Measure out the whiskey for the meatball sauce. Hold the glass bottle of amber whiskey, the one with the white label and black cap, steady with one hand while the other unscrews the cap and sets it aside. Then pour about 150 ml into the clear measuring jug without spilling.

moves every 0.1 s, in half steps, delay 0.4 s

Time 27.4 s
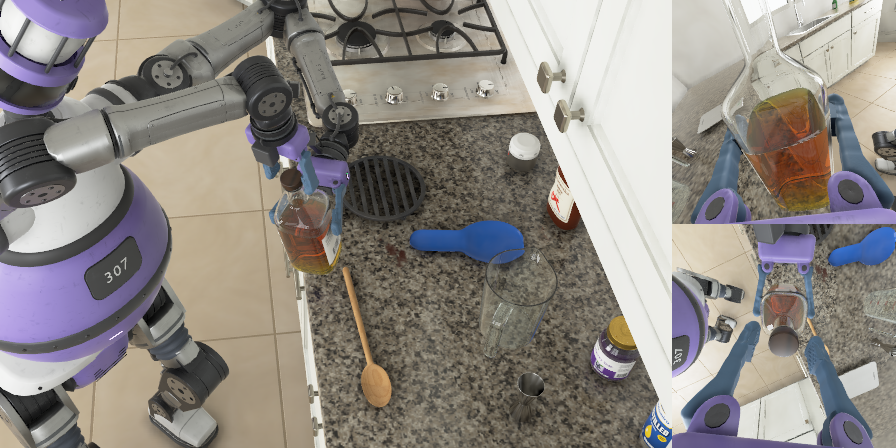C549 R488746484517597515586493450046e407696440 L492776485472519406405511530098e477752611

hold
hold
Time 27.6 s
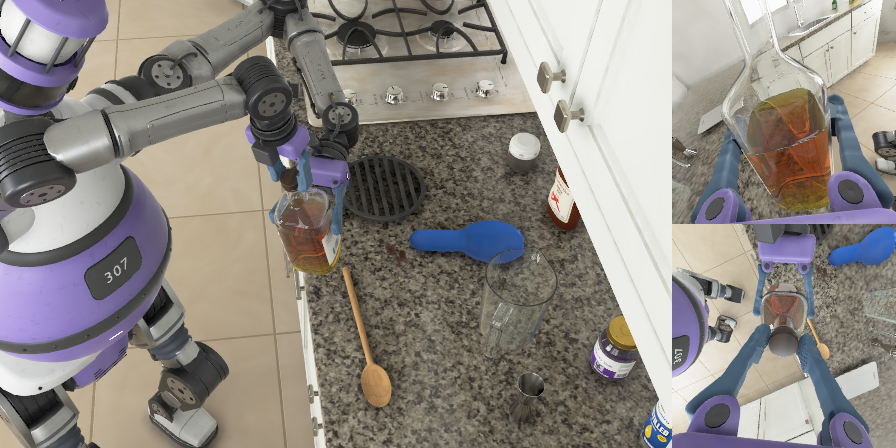C549 R488746484517597515586493450034e407696440 L492776485472519406405512530098e477752611

hold
hold
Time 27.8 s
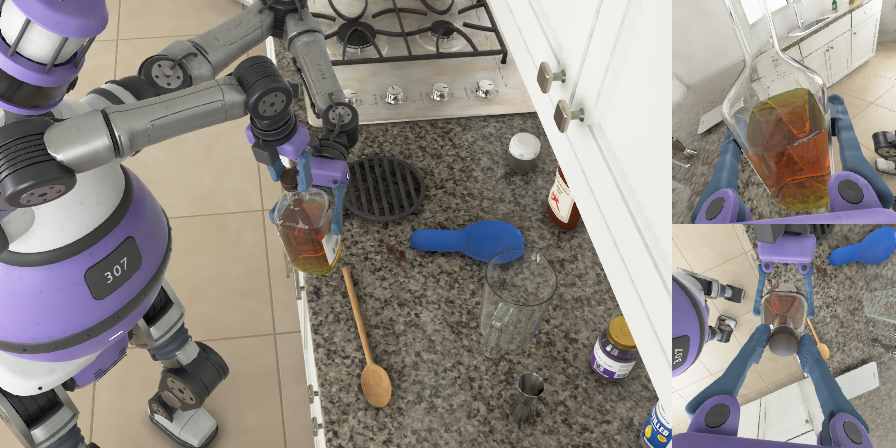C549 R488746484517597515586493449034e407696440 L492776485472519406405512530098e477752611

R497498499497478497500
R497498499493454492500
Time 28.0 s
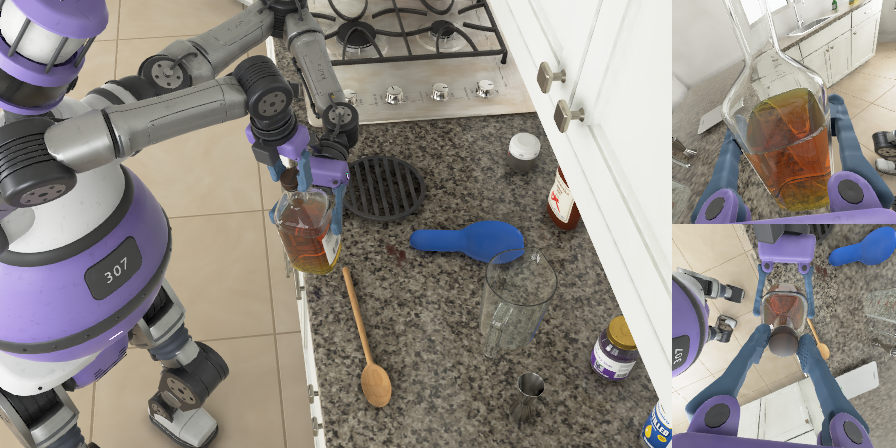C549 R488746484517597515586493450034e407696440 L492776486472519406405512530098e477752611

R497498499487426488500
R498498501483406485500
R500498500482398483500
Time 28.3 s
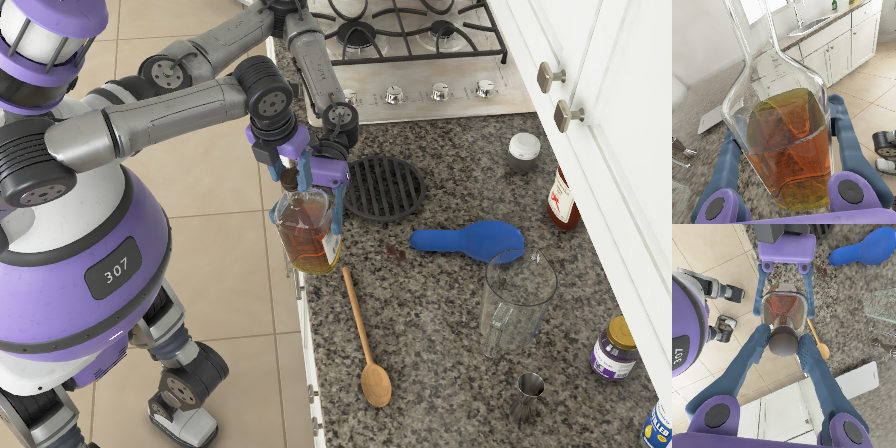C549 R488746484517597515587493451034e407696440 L492776485472519406405512530098e477752611

R500498500482396483500
R497496499482398483500
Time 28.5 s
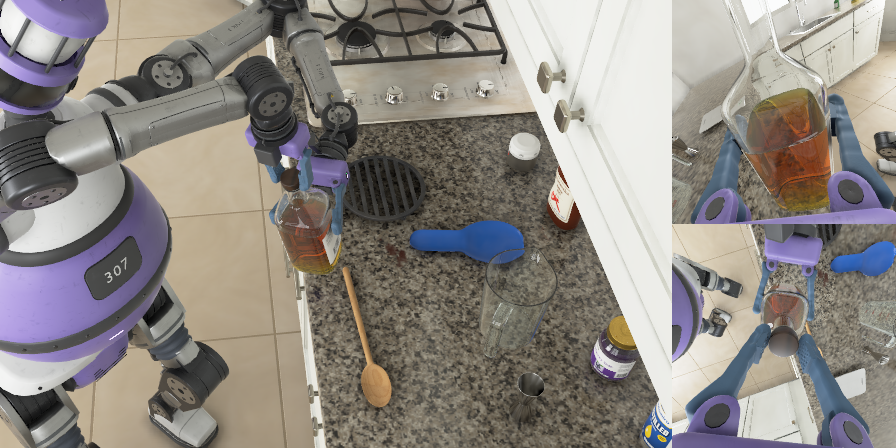C549 R488746484517597515595488471034e408697438 L492776485474519405405512529098e477752611

R498496501484398483500
R498498501484396483500
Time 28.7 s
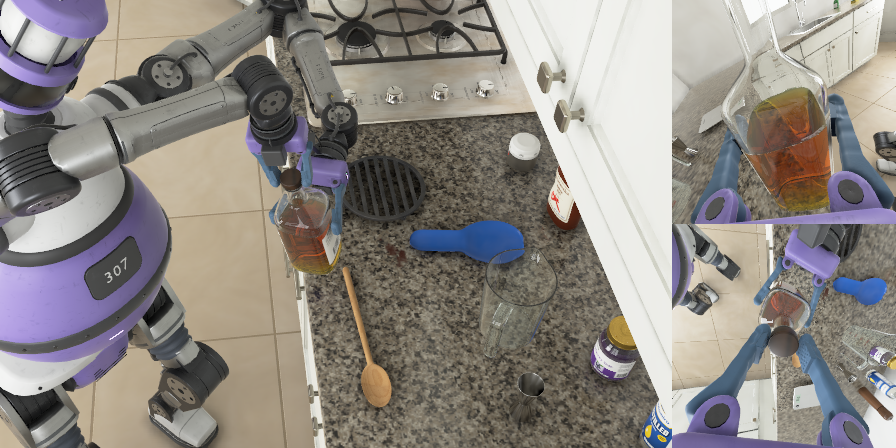C549 R488746484516598515599484499034e409698437 L492776486473519406405512529098e477752611

R500498500484398483500
R500496500484398483500e507510491
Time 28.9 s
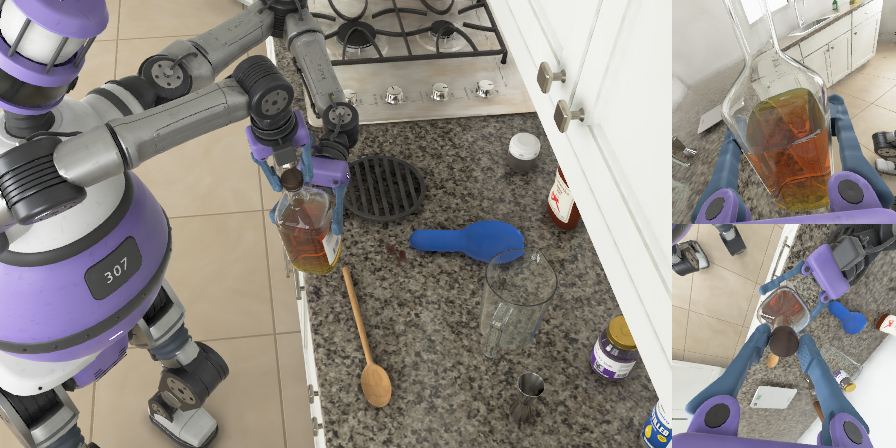C549 R488746484516598515590479538034e410700436 L493776486472519406405511530098e477752611

R500496500482398483500
R499496503482396483500
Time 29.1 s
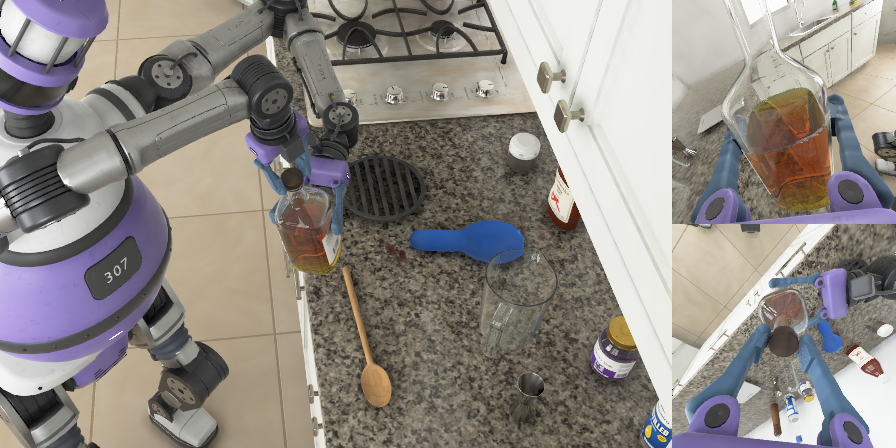C549 R488746484516598514568478570034e411701434 L492776486472519406405511530098e477752611

R499498503485396485500
R498498501485398485500
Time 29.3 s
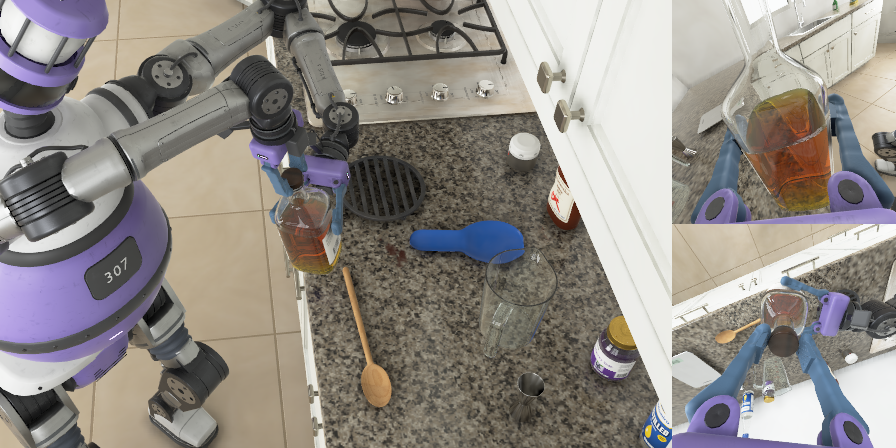C549 R488746484517598514534481592034e412703432 L493776486472519406405511530098e477752611

R498498501484398483500
R499496503482396483500
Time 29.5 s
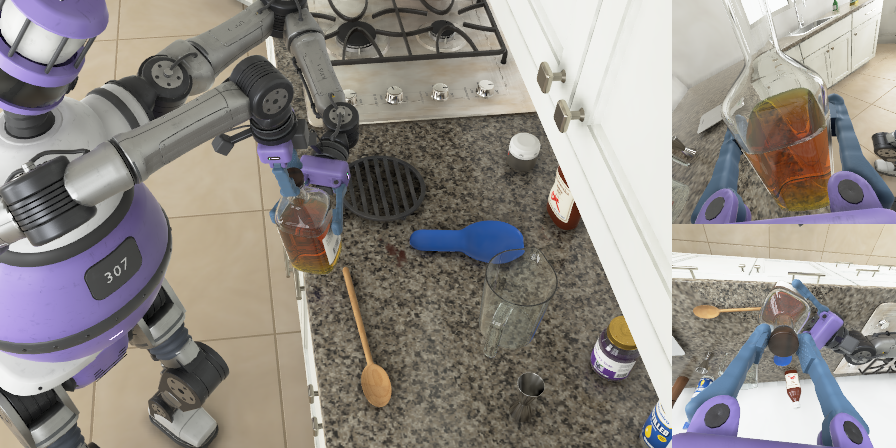C549 R488746484517598514496486599034e413704431 L493776486472518406405511530098e477752611

R499496503483396485500
R499498503483398485500
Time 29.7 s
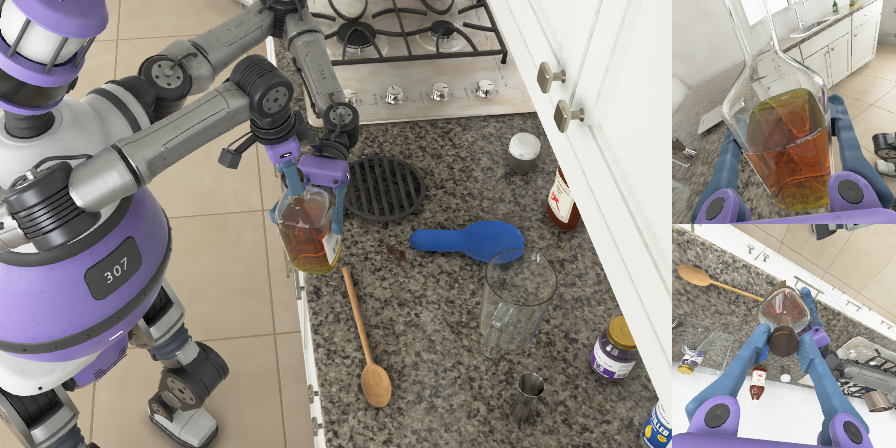C549 R488746484516598514457494590034e414706430 L493776486472518406405511530098e477752611

R497498503484398483500
R497498503482396483500e503506497
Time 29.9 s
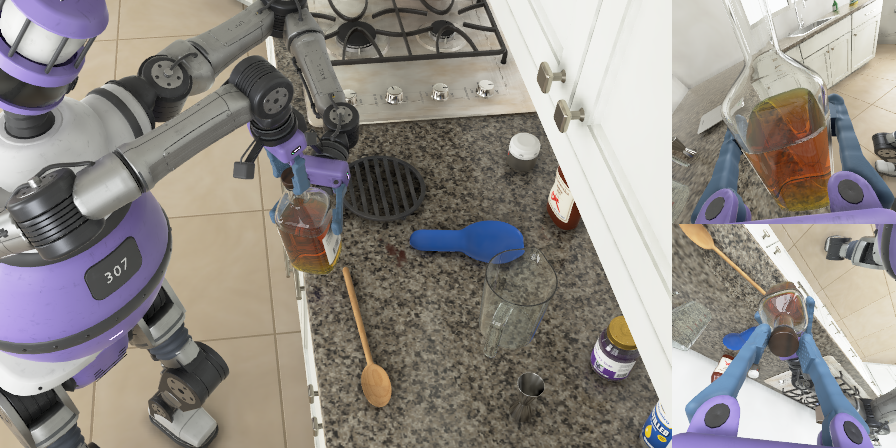C549 R488746484517597515426503567034e415708429 L493776486472518406405511530098e477752611

R497498503482396483500
R497496503483396485500
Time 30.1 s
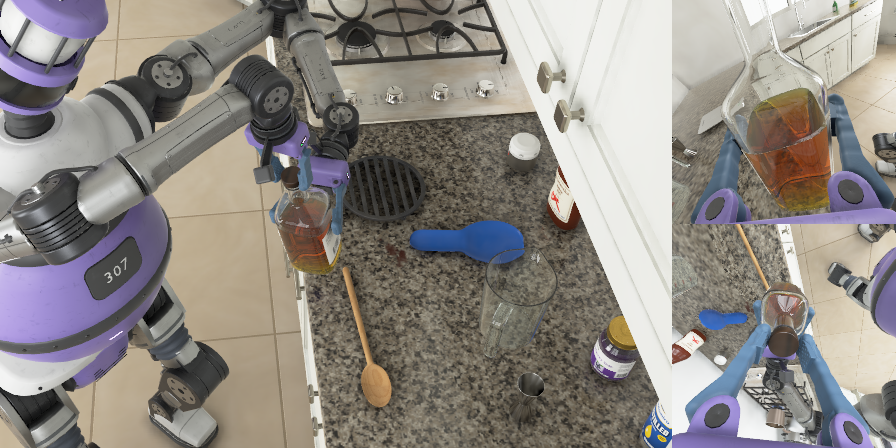C549 R488745484516598514406511533034e416710429 L492776486472518406405511530098e477752611

R497498503483398485500
R497498503482398483500
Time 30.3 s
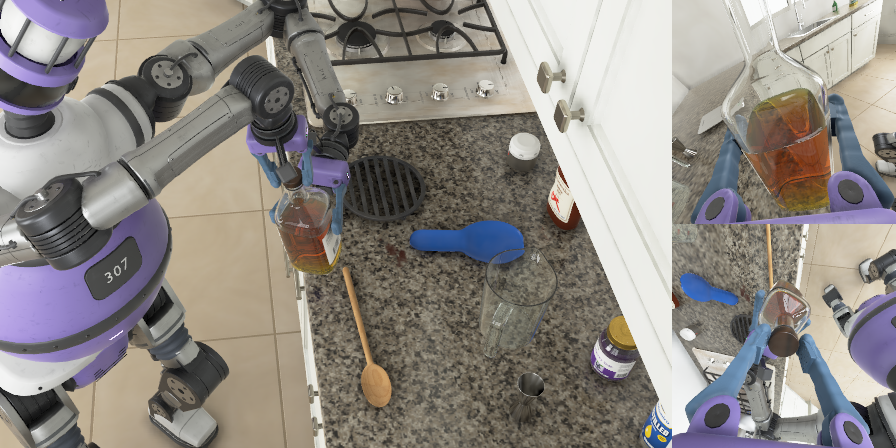C549 R488745484517597515402518495034e417711428 L492776486472518406405512530098e477752611

R497498503482396483500
R496496502483396485500
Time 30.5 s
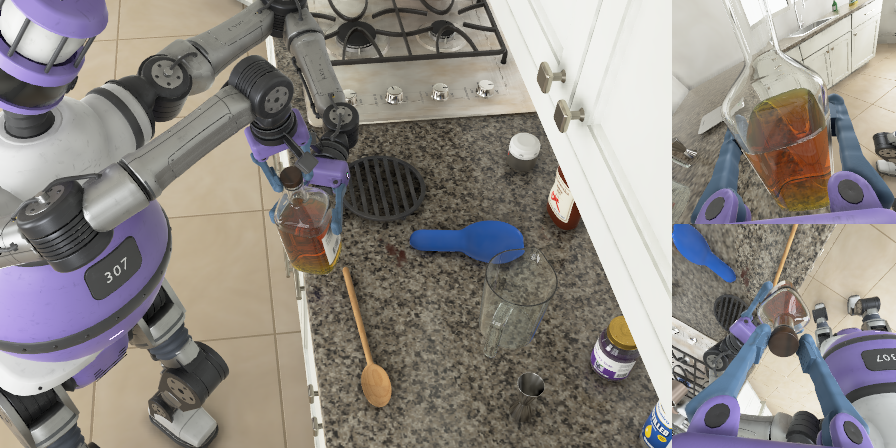C549 R488745484517597515413522456034e417712428 L492776486472518406405512530098e477752611

R498498501483404485500
R498494501490442491500
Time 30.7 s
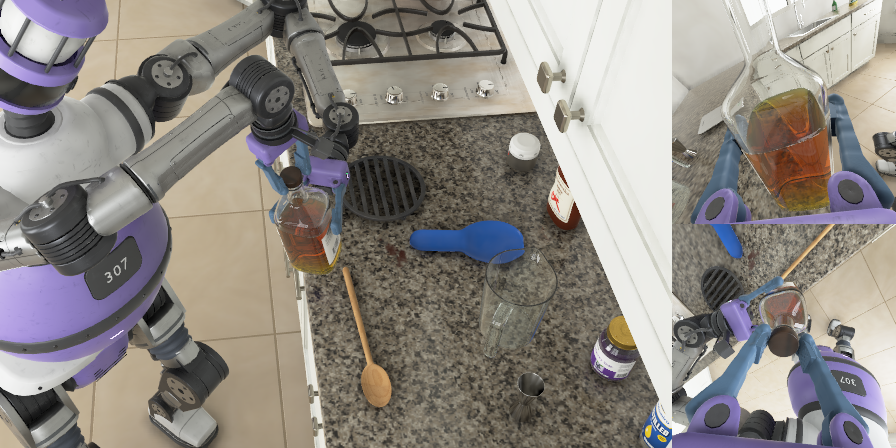C549 R488745484517597515437522426034e418714428 L492776486472518406405512530098e477752611

R496492500497480497500
R496494500
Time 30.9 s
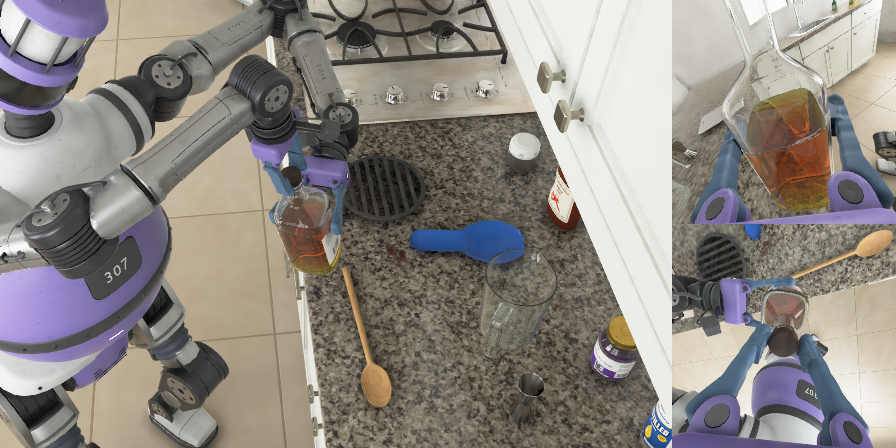C549 R488745484517597515472519406034e419715427 L492776486472518406405512530098e477752611

hold
R498498501
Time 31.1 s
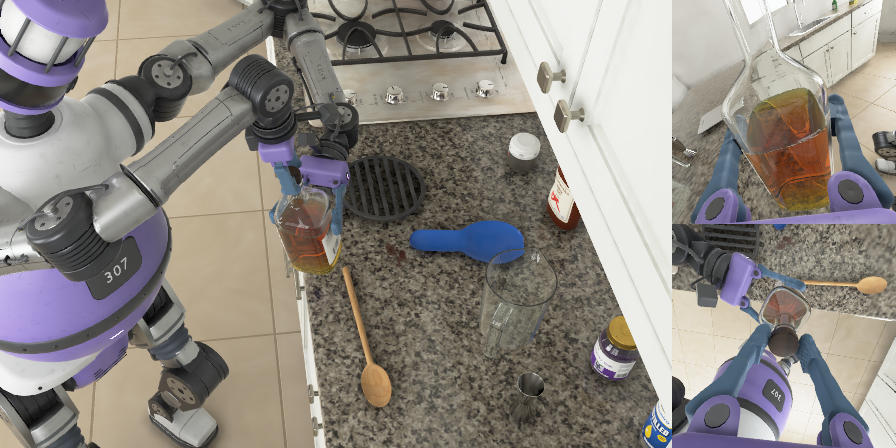C549 R488745484517597515509514401034e420716427 L492776486472519406405512530098e477752611

hold
R497494499
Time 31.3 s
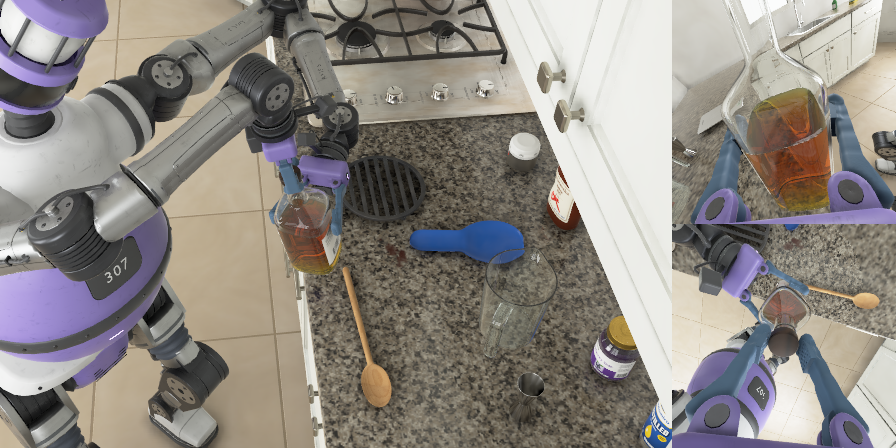C549 R488744484517597515518512402034e420716428 L492776486472519406405512530098e477752611

R495476493
R497460482 L502496499
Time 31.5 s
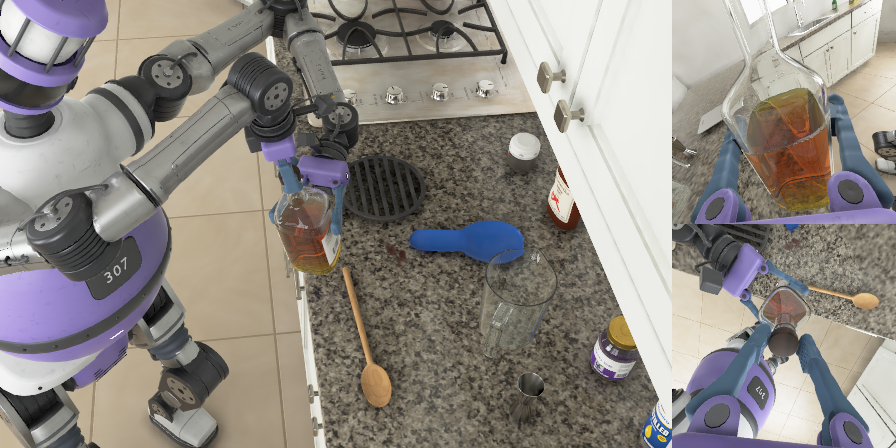C549 R488744484517597515518512402034e420716427 L492776485472519406405512530098e477752611

R514478451497500499500 L514494497502500504500
R535510421494502500500 L532494493502500510500
